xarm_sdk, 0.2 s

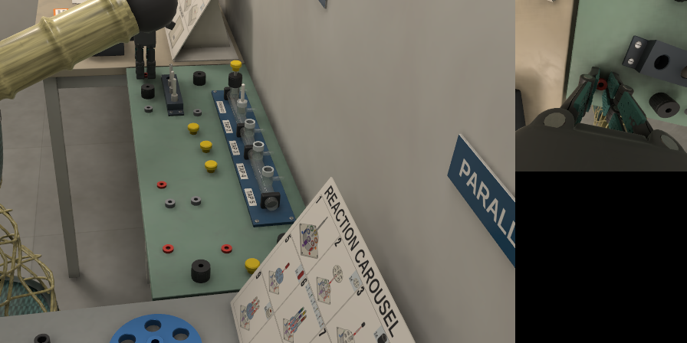R 483 417 18, 0 0 -100, 14 -99 0, 17. Camera 616 -1268 881, 9 81 -58, 100 -7 7
arm.set_servo_cartesian([482.9, 417.0, 18.1, 179.9, 0.0, 7.8])
arm.set_gripper_position(125)

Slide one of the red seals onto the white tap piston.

arm.set_servo_cartesian([483.9, 415.7, 27.8, 179.8, 0.0, 7.8])
arm.set_gripper_position(87)
